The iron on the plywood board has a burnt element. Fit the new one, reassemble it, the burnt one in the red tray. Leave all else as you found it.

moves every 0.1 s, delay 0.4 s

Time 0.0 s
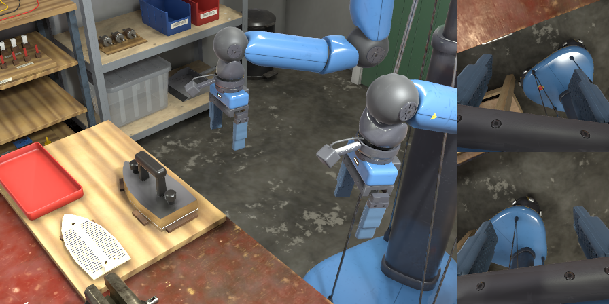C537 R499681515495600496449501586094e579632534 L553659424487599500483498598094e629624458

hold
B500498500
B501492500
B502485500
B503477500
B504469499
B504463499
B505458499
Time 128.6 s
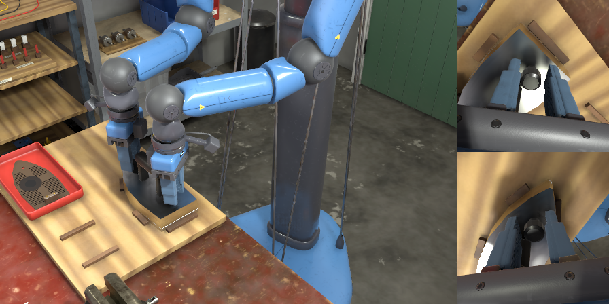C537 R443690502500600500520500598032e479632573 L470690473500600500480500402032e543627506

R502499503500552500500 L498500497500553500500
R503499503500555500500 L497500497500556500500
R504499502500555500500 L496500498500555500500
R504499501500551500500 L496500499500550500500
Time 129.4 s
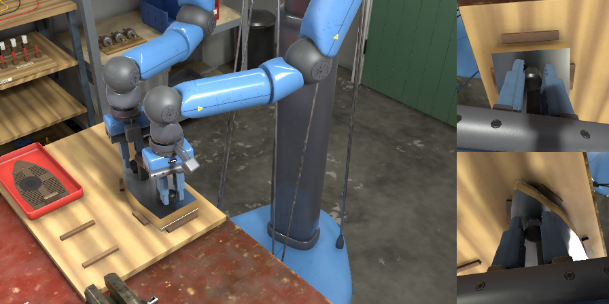C537 R444690504500600500594500533023e480632575 L468690472500600500406500467023e541626505

hold
R500499500500500500510 L500500500500500500510
R499499500500498500508 L500500500500498500508
R499499500500494500500 L501500500500494500500
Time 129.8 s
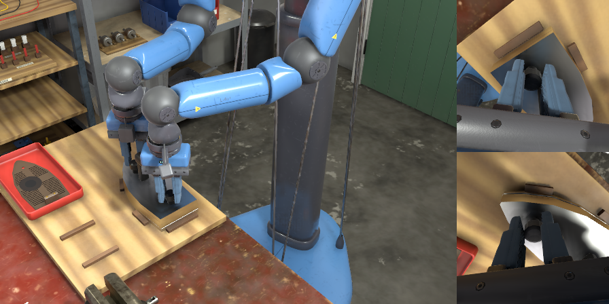C537 R445690504500600500600500493023e481632575 L467690472500600500400500507023e540626504

R499499500500481500500 L502500500500481500500
R498500500500467500500 L503500500500466500500
R497500499500455500500 L503499501500455500500
R497500498500448500500 L504499502500448500500
R497500497500445500500 L503500503500445500500
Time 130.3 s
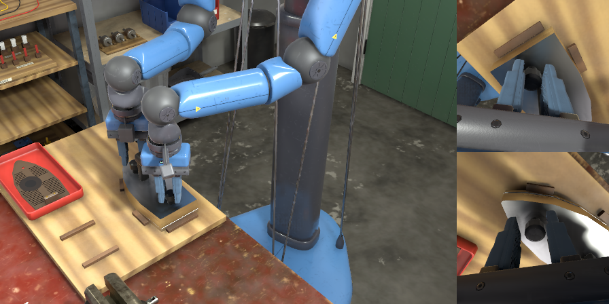C537 R445690504500600500600500497033e481632575 L468690472500600500400500503024e541626504

R497500497500445500500 L503500503500445500500
R498500497500449500500 L502500503500449500500
R499500497500457500484 L501500503500457500484
R500500499500476500500 L501500502500476500500
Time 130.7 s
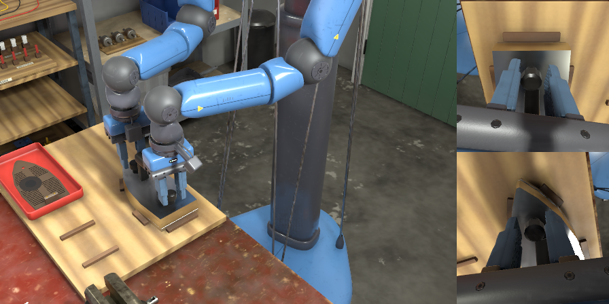C537 R444690503500600500582500557031e480632574 L469690472500600500418500443031e542626505

R500500500500497500500 L501500501500498500500
R500500502500518500500 L500500499500518500500
R501499503500534500500 L499500498500533500500
R502499503500546501500 L498500497500545500500
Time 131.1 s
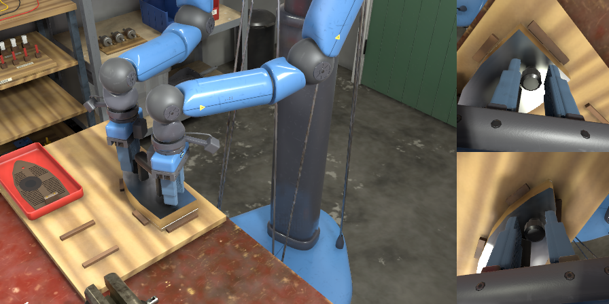C537 R443690502500600500520500598031e479632573 L470690473500600500480500402031e543627506

R503499503500552500500 L497500497500553500500
R503499502499555500500 L497500498500555500490
R504499502500556500490 L496500498500555500500
R503499501500553500500 L496500499500551500500
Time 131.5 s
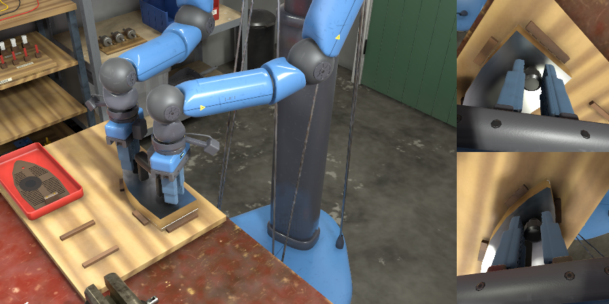C537 R443690503500600500540500592023e480632573 L470690473500600500460500408023e543627506

R503500501500545500500 L497500500500543500500
R502500500500527500500 L498500500500526499500
hold
L500500500500502500500
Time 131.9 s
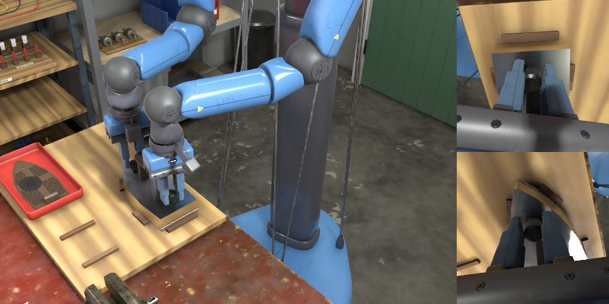C537 R444690504500600500594500535025e480632575 L468690472500600500406500466023e541626505

hold
hold
hold
R499499500500500500510 L500499500500498500510
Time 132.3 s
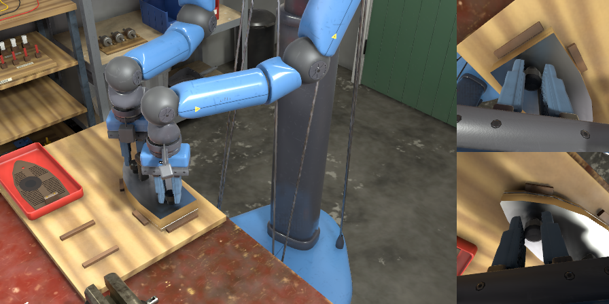C537 R445690504500600500600500494023e481632575 L467690471500600500400500507023e540625504

R499499500500495500508 L501499500500494500508
R498499500500479500500 L502499501500479500500
R497499500500462500500 L503499501500462500500
R497499500500454500500 L504500501500454500500
R497499499500454500490 L504500501500455500484
R498500499500472500490 L502500501500473500500
